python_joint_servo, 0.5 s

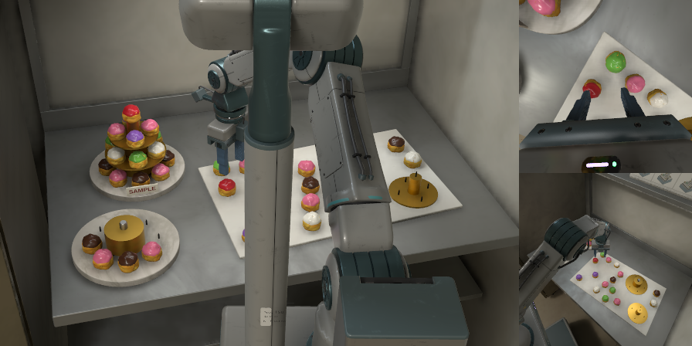R joints -6 53 26 79 -26 55 -20, 627 219 69, -1 -1 -100, 85 -53 0, 53. Torso joints 537. Camera -719 163 1068, 79 0 -61, 0 -100 1
arm.servo_j([-0.101, 0.922, 0.453, 1.374, -0.449, 0.965, -0.346])
arm.gripper.move(0.053)
torso.move(0.537)

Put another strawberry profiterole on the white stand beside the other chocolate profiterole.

arm.servo_j([-0.063, 1.012, 0.440, 1.182, -0.434, 1.043, -0.418])
